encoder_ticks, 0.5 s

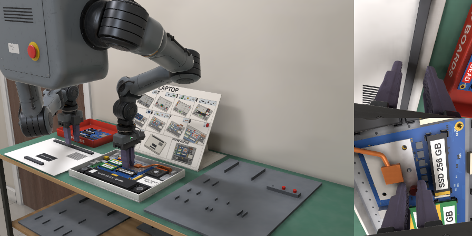R joints 65 -5 -109 79 -68 -21 82, 327 77 33, 0 0 -100, -100 -3 0, 15. L joints 0 -7 44 102 -39 -99 -96, 345 433 43, 0 1 -100, 100 0 0, 32. Torso joints 532. Base. Camera -691 -1025 671, 73 62 -30, 64 -77 -2
2785,1994,803,2950,1269,1803,2986,15,2050,1969,2545,3205,1609,923,961,32,532,0,0,2048

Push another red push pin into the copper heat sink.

2832,2062,819,3049,1243,1816,3014,20,2050,1969,2545,3205,1609,923,961,32,532,0,0,2048
